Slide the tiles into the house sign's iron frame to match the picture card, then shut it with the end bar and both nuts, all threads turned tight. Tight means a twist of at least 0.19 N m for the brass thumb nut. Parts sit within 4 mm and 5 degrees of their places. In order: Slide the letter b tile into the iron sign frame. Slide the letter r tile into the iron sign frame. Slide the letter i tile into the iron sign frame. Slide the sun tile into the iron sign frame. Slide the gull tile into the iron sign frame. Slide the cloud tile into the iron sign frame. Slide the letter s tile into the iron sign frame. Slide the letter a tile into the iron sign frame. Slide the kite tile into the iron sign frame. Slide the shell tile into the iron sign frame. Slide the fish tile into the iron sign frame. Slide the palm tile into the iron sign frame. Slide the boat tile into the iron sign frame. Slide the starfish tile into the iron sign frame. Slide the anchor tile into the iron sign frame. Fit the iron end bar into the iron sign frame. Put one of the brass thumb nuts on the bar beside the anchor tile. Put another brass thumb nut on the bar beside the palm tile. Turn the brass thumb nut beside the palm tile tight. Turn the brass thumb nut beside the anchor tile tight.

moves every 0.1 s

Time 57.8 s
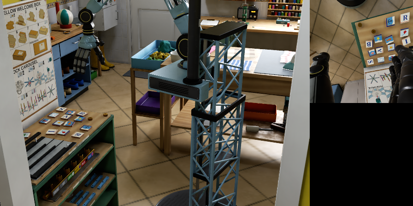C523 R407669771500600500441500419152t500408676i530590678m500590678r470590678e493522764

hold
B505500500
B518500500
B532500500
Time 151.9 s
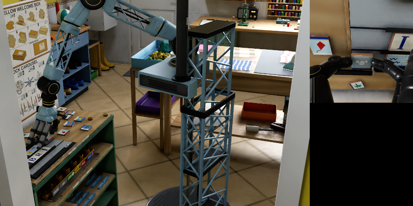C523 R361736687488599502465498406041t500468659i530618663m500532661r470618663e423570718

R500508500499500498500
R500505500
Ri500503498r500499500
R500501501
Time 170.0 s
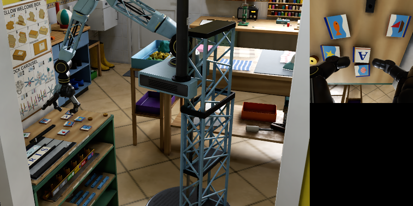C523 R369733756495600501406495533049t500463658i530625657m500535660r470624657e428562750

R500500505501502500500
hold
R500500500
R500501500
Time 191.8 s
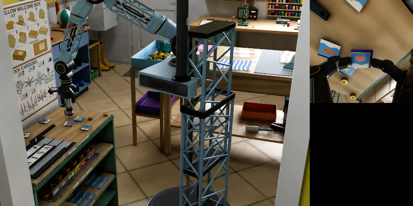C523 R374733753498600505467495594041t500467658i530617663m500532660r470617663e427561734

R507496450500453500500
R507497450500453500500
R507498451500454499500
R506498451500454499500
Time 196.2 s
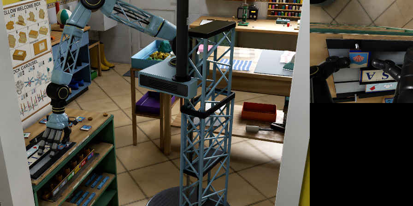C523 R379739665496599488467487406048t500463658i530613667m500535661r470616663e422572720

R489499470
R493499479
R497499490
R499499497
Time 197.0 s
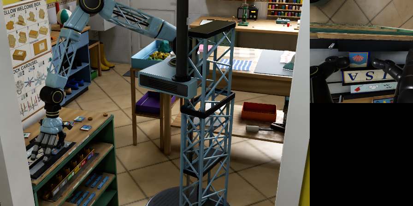C523 R375739656495599488467487407049t500463658i530617664m500535661r470619661e422575714

R501491500i500503497
R501485500i500505496r500502499
R500482502r500502498
R500487510i500503497r500503498
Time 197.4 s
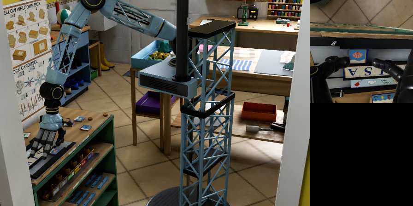C523 R375733656495599488467487407049t500463658i530620662m500535661r470622659e423571716

R500494521501499500500i500505496
R501499535501497499500i500505496
R501499545501496499500i500503497
R501499554501496499500i500504496
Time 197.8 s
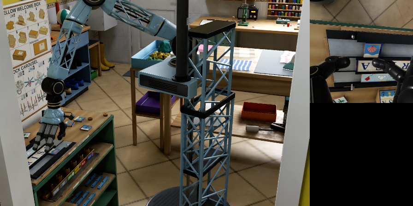C523 R376732669496599489470488405049t500463658i530623659m500535661r470624657e424568725

R501498556501496499500e502495542
R502499556502496499500r500500499e503496542
R501500557502496499500
R501500557502496499500r500501499
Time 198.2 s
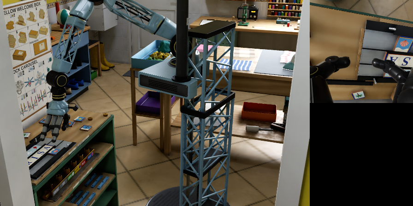C523 R376731693497600491476491403049t500463658i530625657m500535661r470623658e425566743

R501500557502496500500
R502501556502496500500
R502502556502496499500
R501502554502497499500
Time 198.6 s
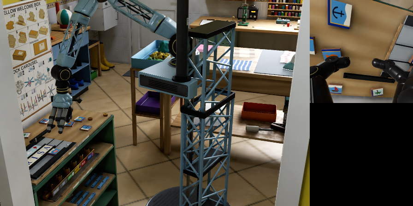C523 R377732717498600493482493402049t500463658i530625657m500535661r470625656e428565759

R501502550502497499500
R501501539501497500500
R501502527501498500500
R501501514
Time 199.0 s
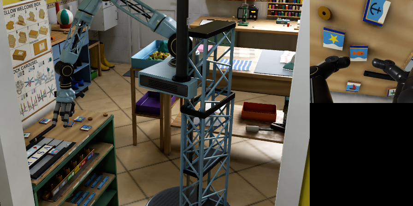C523 R377732734499600494486494401049t500463658i530625657m500535661r470625657e431565770

hold
R500500500
hold
hold
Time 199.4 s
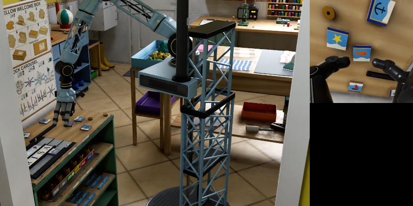C523 R377733735499600495486495401049t500463658i530625657m500535661r470625657e431566770

hold
R500507499
R500514498
R500517499
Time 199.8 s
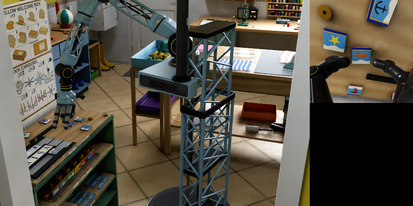C523 R377737735499600495486495401049t500463658i530625657m500535661r470625657e430568769

R499514500
R500511500
R500508500
hold
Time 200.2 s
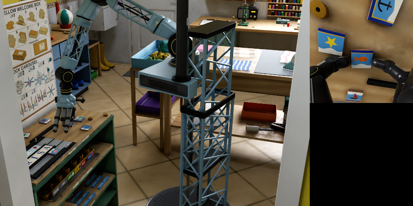C523 R377741735499600495486495401049t500463658i530625657m500535661r470625657e427571768

hold
Rt500502500m500499499
R501500500t500505500m500495499
hold
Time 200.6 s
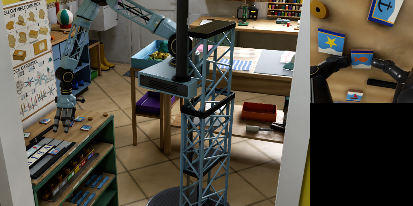C523 R377741735499600495486495401044t500465658i530625657m500532660r470625657e427571768

Rm500495500
Rt500503500m500501500
Ri500499501m500498499r500498501
Ri500496504r500496504
R500496500i500495505r500494505
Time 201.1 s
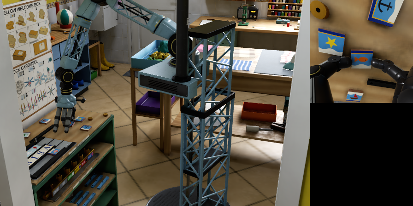C523 R377741735499600495486495401041t500467658i530623658m500532660r470623658e427571768

R500491500i500494505
R500485500i500498502
R500482498r500497502
R501486490i500499501
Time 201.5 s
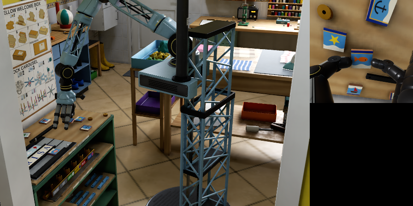C523 R377734734499600495486495401041t500467658i530620661m500532660r470617663e430567769

R503492480500502500500i500499500
R505495465500504500500
R506494454500505500500
R506494447500505500500i500498501
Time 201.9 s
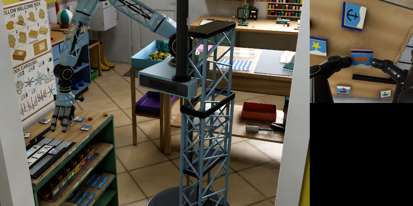C523 R379732718498600495481495402041t500467658i530619662m500532660r470616663e429564758

R506496444500506500500
R507498443500506500500
R507499443500506500500
R507500445500506500500
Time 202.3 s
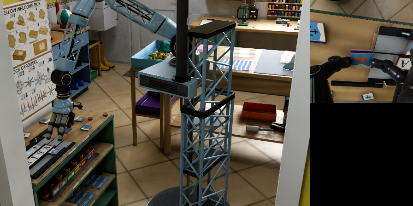C523 R382731694498600495472495404041t500467658i530616663m500532660r470616663e427562739

R506501450500505500500
R505502461500503500500
R504502473499503500500
R502501486
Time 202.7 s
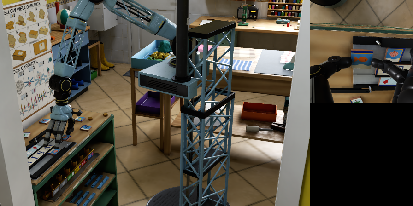C523 R384732679498600495466495406041t500467658i530616663m500532660r470616663e427563725

hold
hold
hold
R500505501501500503500
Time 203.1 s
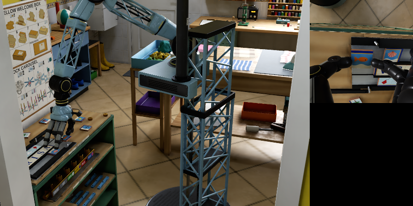C523 R383733679497600495466494406041t500467658i530616663m500532660r470616663e427564724

R501511501502499506500
R501514499502499506500i500501500m500498500
R501512499502500504500
R501508501r500501500
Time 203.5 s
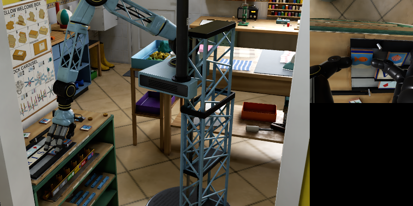C523 R384738679491600498467495406041t500467658i530618663m500532660r470617663e428564713

R500504500t500501499
R500502501500500501500
Rr500501499
R502500500r500503498
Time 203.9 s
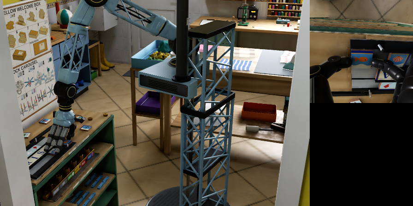C523 R384739679490599497467494406041t500467658i530618662m500532661r470618663e428565711

R503500499
R501501499499500496500
R499501500498500492500i500499500
R498501502498500493500i500499500m500499500r500501499
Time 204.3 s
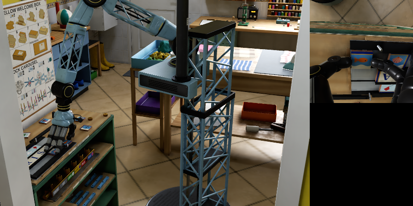C523 R384739679497600496467495406041t500467658i530618662m500532661r470619662e425567718

Rt500499500i500501500m500501500r500501499
R501500498i500498502
Rt500498500i500501500m500502500
Rt500498500m500502500
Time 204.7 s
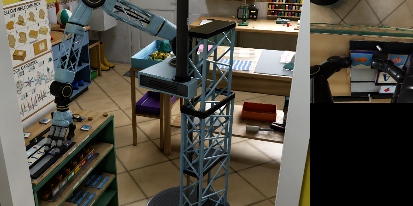C523 R384739678498600495467495406044t500466658i530619662m500533661r470618663e424568722

R500500500t500497500m500503501
Rm500502500
Rr500503498
R499499498499500500500i500499500
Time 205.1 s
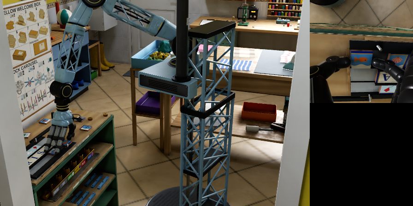C523 R384739678498600495467494406048t500464658i530619662m500535661r470619662e424568722

R497497493495500502500t500499500r500504497
R494496486493500503500i500502498r500503497
R490497476i500504497r500503498
R488499467i500504497
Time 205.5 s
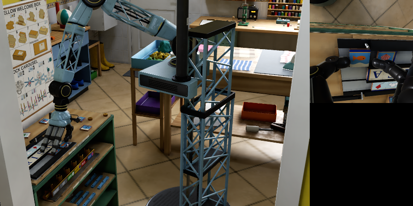C523 R381738670495599488467487406049t500463658i530621660m500535661r470621661e424569723

R487501461
R488501465
R490499474
R494499482499500500500
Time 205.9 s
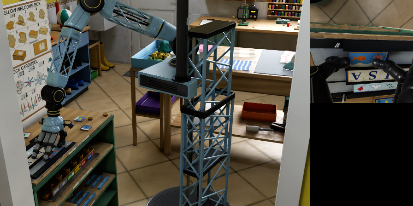C523 R376738657496599489467488406049t500463658i530622659m500535661r470623659e422574716

hold
R499499498
hold
Ri500502499r500501499
hold
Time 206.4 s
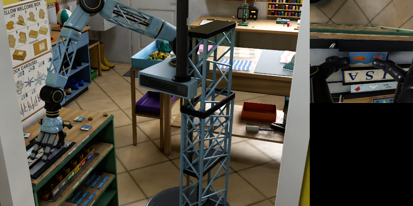C523 R376738656496599488467487406049t500463658i530623658m500535661r470623658e422575715

R500497500
R500493500
R500487500i500501499r500501499
R500482501i500502498
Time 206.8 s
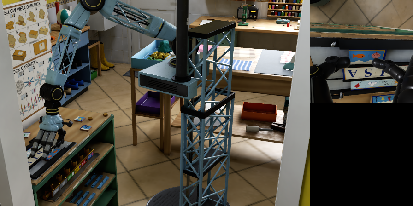C523 R375734656495599488467487406049t500463658i530622659m500535661r470624658e423573716

R496485506500499501500
R489492513501498501500i500503497
R479498522502496501500
R470499529503494502500
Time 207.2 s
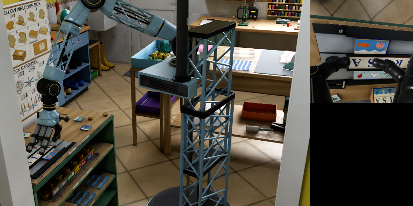C523 R369731662494599490472488405049t500463658i530622659m500535661r470624657e423571720

R463499535503492503500
R461498538502492504500
R460500540502492504500
R460500540503492504500
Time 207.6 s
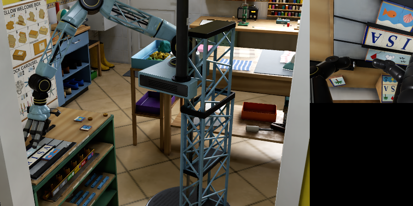C523 R352731679490599492484491402049t500463658i530622659m500535661r470624657e420575731

R460501539503492504500
R460501539502492504500
R461502539502492505500
R463503537502492505500
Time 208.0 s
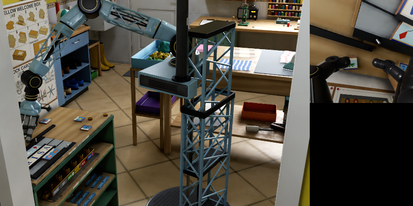C523 R335732695486599494497494400049t500463658i530622659m500535661r470624657e417582742

R470502529502494504500
R478502522501496503500
R488501512
R495501505501499501500
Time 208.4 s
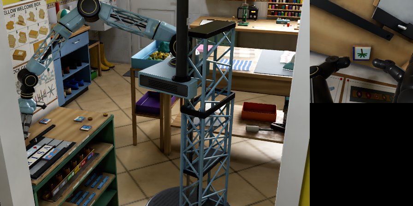C523 R327732703483598494502495400049t500463658i530622659m500535661r470624657e415588748

hold
hold
R501506500
R501514499
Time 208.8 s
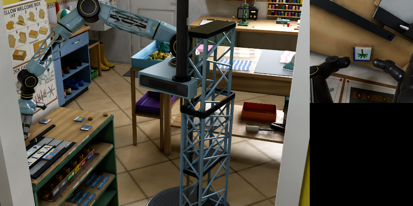C523 R327734703483598495503495400049t500463658i530622659m500535661r470624657e415588747

R500517499
R500514499
R501510500
R500508500
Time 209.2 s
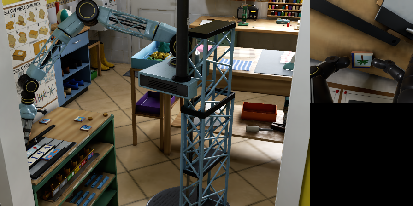C523 R327740703483598495502495400049t500463658i530622659m500535661r470624657e414592746

hold
hold
Rt500501500i500503497m500498499
R501500501t500505500m500495499
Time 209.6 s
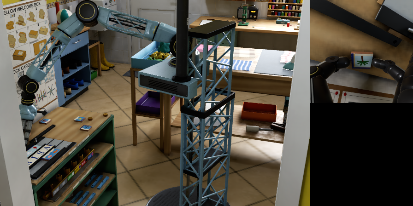C523 R327741702483598495502495400048t500463658i530622659m500534660r470624657e413593746

hold
Rt500504500i500503497m500495500
Rt500503500m500500501
Ri500503497m500498499
R500499500t500502499i500501499r500496504
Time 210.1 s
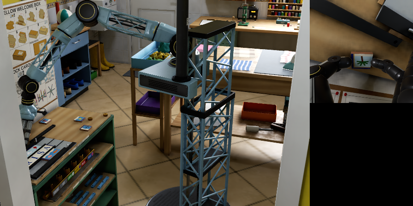C523 R327741703483598495502495400041t500467658i530621660m500532661r470624657e413593746

R500496499t500502499i500499501m500497498r500494505
R500491499i500499501r500493506
R501485500i500499501
R502481500500501500500m500497499r500495504
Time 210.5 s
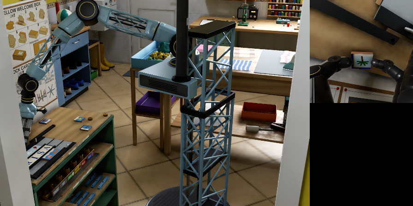C523 R327737702483598495503495400041t500467658i530619662m500532660r470618663e414591746

R511484496499504500500
R522489490499507500500
R536492483500511500500
R546492477501514500500e514464465
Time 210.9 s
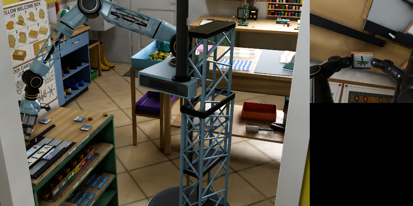C523 R336732699482598496492494400041t500467658i530619662m500532660r470614666e418580741

R551495476501516500500e516465458
R550499477500515499500e516470454
R541501481500512499500e514479459
R529502486500509499500e510487469
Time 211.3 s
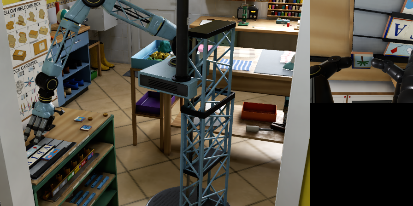C523 R356731689481598500471494404041t500467658i530619662m500532660r470614666e424567723

R515502494501505499500e505495484
Re501499496
R501500501
hold
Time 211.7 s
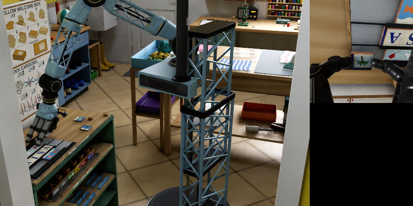C523 R359732688482598501467495406041t500467658i530619662m500532660r470614666e426566719

hold
hold
R500507499498501497500
R500513499497501494500
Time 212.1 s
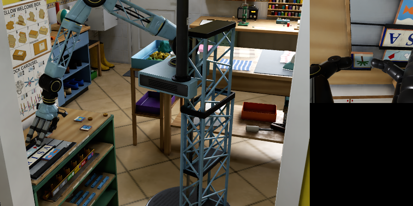C523 R360733687483599501467495406041t500467658i530619662m500532660r470614666e425567720

R500515500498501494500r500501499
R500512500498500496500i500500499
R501508499i500501499r500502498
R500505501
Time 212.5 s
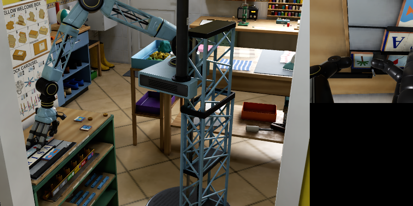C523 R360738687490599498466495406041t500467658i530616664m500532660r470615665e421574726

hold
R500500500r500502499
R498500501m500498499
hold
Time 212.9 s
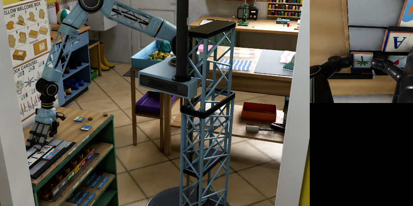C523 R359739687490599498466495406041t500467658i530617664m500532660r470618663e420574727

R499501501502501504500i500503497
R501502500504501508500t500501500i500502498m500498500
R502501497503500507500i500500501m500499500
R501502498t500499500i500499501m500501500
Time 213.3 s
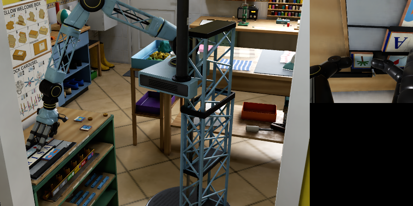C523 R360739687482598500467494406041t500467658i530618663m500532660r470618663e423572718

hold
Rt500498500m500502500
Rt500498500
Rt500497500m500502501
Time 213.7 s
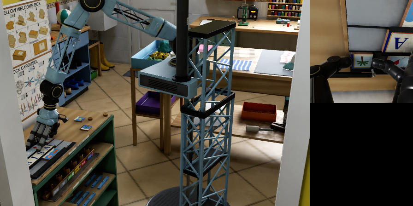C523 R359739687482598500467494406044t500466658i530619662m500534660r470618663e423571717

R499500500m500501500
R497500498497500496500i500497502
R494499496494500492500e488515543
R491498497491500490500i500497502e487520549
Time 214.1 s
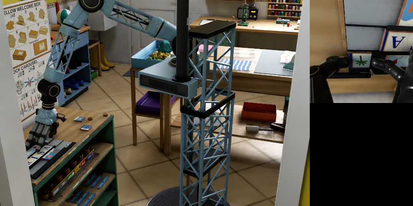C523 R358739686487599496467492406047t500464658i530617664m500534660r470617663e421574725

R492497491491499491500e489520537
R491497481494499494500i500499501r500501499e493515511
R490499474e495512490
R490500470e496510483
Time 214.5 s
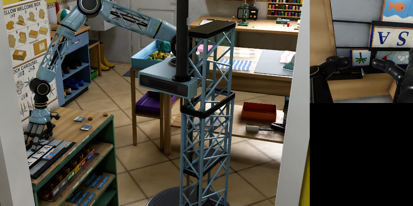C523 R355738679496599488467487406047t500464658i530616665m500534660r470618663e417581731

R492501473i500501499e497509484
R493500482i500502499
R496499488
R498499493i500502499
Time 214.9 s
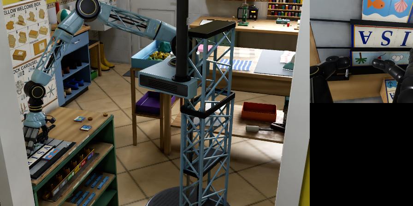C523 R352738671496599488467487406048t500464658i530617664m500534660r470618662e416584726

R499500497
R499500499
hold
hold
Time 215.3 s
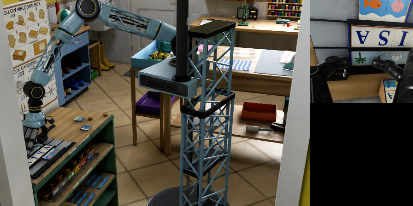C523 R351738670496599488467487407049t500462658i530616664m500534660r470618662e416584726

R500496499
R500491500t500501499
R500485500
R500482502t500501500i500504497r500502499
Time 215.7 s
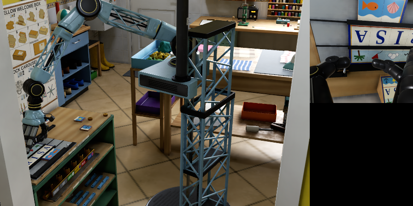C523 R351734669496599488467487407048t500463658i530616664m500534660r470618662e417582726

R499486511501500501500i500506495r500504497
R498494523i500506495r500505496
R496498538502500502500i500505495
R493498551503501502500r500502498
